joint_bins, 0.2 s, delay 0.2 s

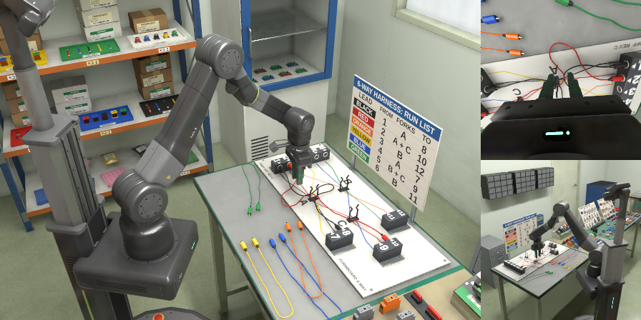R joints -51 50 80 0 51 20, 454 381 108, 0 0 -100, -51 86 0, 26. Torso joints 503. Base. Camera 559 -887 1054, -19 80 -56, 98 21 -4

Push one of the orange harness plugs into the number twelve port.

139 124 138 128 122 52 60 128 128 128 128
